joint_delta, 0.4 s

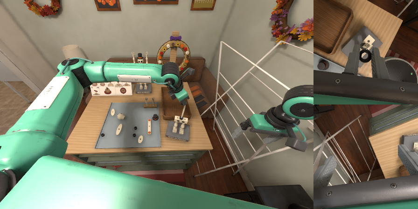R joints -23 123 18 136 107 -64 54, 389 -324 345, 0 0 -100, 0 100 0, 110. L joints 91 25 -89 109 -101 65 27, 551 -53 343, 24 -41 -88, -86 -50 0, 20. Torso joints 730. Base. Head 11 47. Camera 133 14 747, 67 13 -73, 19 -98 0

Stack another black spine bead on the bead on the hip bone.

R500501501500500500501500 L495472498476492498505490 B500500500 E500500
